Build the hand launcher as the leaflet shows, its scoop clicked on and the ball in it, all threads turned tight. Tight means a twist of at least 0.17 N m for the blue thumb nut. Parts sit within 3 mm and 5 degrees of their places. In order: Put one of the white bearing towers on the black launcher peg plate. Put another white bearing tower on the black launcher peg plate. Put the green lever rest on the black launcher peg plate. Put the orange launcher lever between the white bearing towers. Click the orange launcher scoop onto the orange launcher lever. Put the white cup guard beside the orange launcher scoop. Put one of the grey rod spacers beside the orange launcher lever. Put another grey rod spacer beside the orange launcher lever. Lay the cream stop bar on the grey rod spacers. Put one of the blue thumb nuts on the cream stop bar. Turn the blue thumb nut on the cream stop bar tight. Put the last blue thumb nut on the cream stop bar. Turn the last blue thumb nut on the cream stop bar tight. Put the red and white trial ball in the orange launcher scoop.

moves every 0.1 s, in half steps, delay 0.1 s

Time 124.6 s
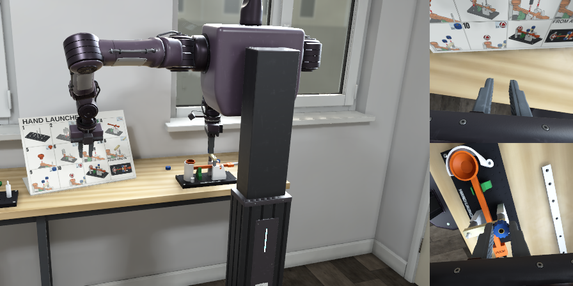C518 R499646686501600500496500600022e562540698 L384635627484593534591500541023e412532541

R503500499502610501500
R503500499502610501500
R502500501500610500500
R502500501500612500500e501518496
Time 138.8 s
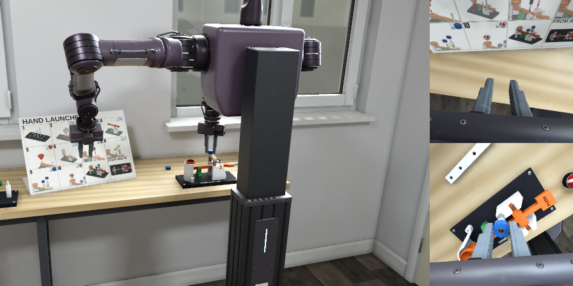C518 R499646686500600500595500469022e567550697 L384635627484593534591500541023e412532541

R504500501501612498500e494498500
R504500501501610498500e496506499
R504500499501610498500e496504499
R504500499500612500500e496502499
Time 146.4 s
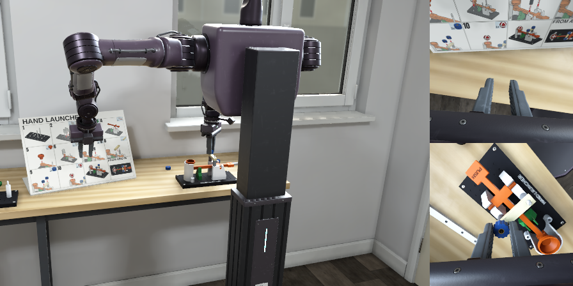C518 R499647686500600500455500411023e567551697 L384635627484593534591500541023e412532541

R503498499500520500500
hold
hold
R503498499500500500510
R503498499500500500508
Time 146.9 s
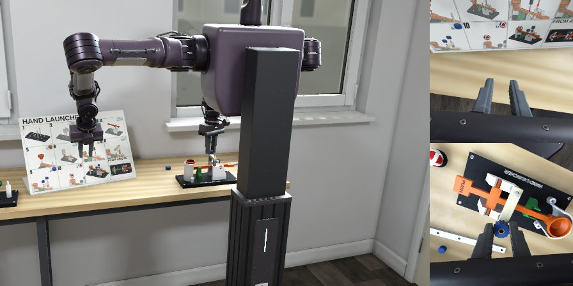C518 R499647686500600500432500427023e568553697 L384635627484593534591500541023e412532541

hold
hold
hold
R503498499
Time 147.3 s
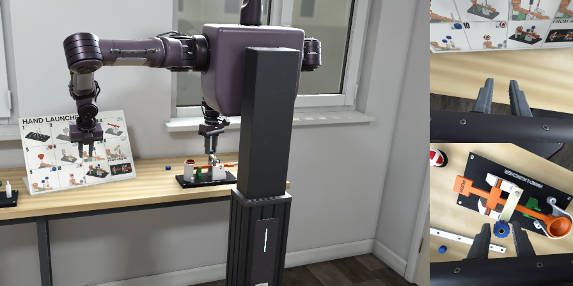C518 R499647686500600500432500427031e568553697 L384635627484593534591500541023e412532541

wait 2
R503498499500474500500
R503498499500428500500e488478504
R503500499500400500500
R503498499500392500500
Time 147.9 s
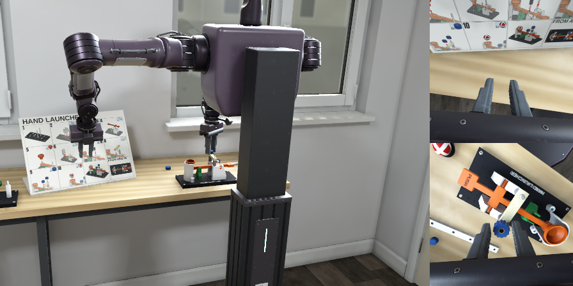C518 R499647686500600500453500412031e567551697 L384635627484593534591500541023e412532541

R503498497500388500500e486466504
R503498499500388500500
R503498499500390500500
R503500499499390502500e483466500
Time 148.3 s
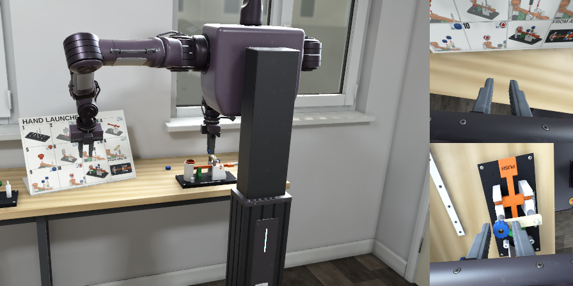C518 R499647686501600500536500407031e564544698 L384635627484593534591500541023e412532541

R503498499499388502500
R503498499500388500500
R503498499500390500500
R503498499500390500500e476464496
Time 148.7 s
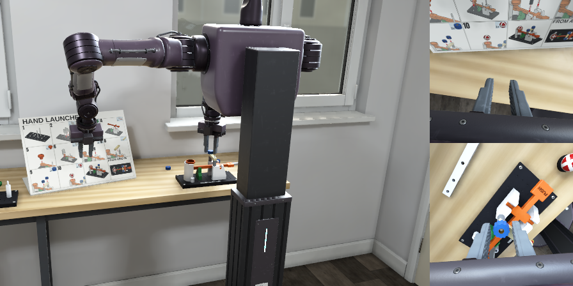C518 R499647686500600500594499466031e560536698 L384635627484593534591500541023e412532541

R503498499500390500500
R503498499499390502500e474464491
R503500499499390502500e479472493
R503498499500390500500e487488495 Le501502504
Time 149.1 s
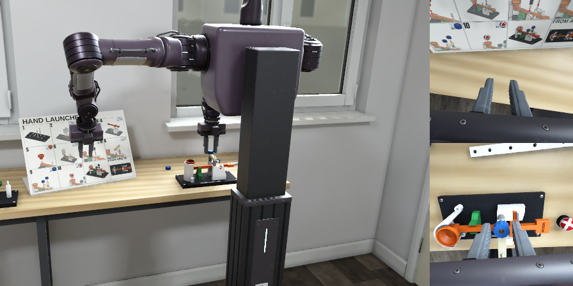C518 R499647686500600500587500549031e555528696 L384635627484593534591500541023e412531541

R503498499500390500500e496500499
R503498499500388500500e500504500
R502498501499388502500e500504500
R503500499500390500500e496498499
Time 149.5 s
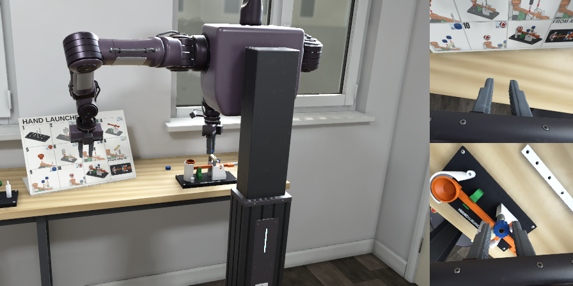C518 R499646686500600500520500598031e554527696 L384635627484593534591500541023e412531541

R503498499500390500500e494500498
R503498499500390500500e498502499
R503500499500390500500e496498499
R503500499500388500500e494498498
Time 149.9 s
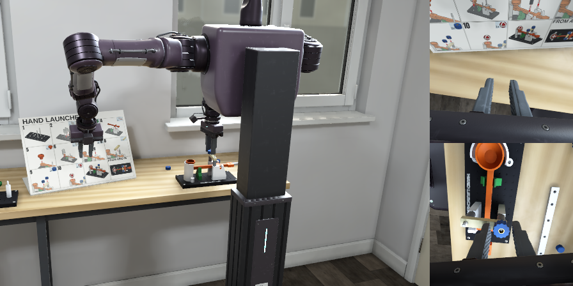C518 R499647686500600500439500579031e554526696 L384636627484593534591500541023e412532541

R503498499498388499487
R503498499498390499500
R503498499500416500500
R503500499500460500500
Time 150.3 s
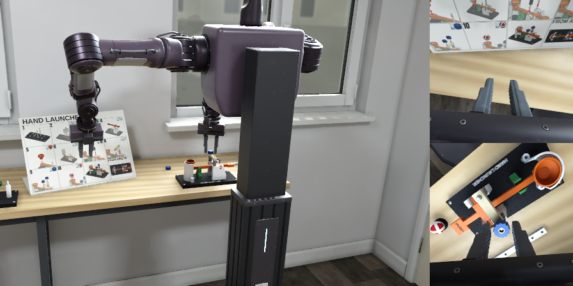C518 R499647686501600500400501505031e551523694 L384635627484593534591500541023e412532541

R503500499499516502500
R503500499499570502500
R503500499500602500500
R503500499500610500494
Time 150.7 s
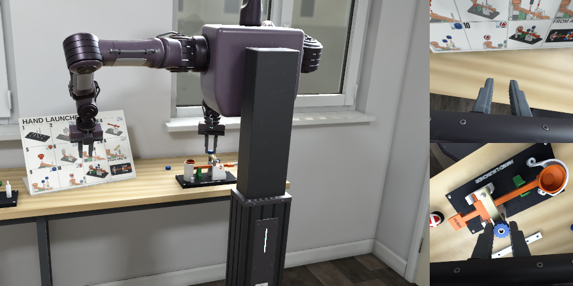C518 R499647686500600500401500513022e552524695 L384636627484593534591500541023e412532541

R503500499500612500500
R503498499500612500500
R503498499500612500500
R503498499500610500500
